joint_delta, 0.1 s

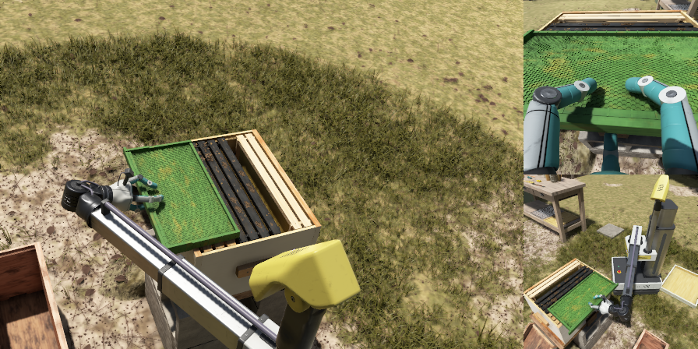R joints -76 246 251 -70 -110 -141, 472 772 692, 77 -55 -33, -63 -59 -50, 43, tips 0 -29 147, 26 15 147, -26 15 147. Torso joints 292. Camera -570 116 1894, 72 23 -66, 41 -90 14

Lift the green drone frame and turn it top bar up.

R500500500500500500490t500506500i496498500m504498500
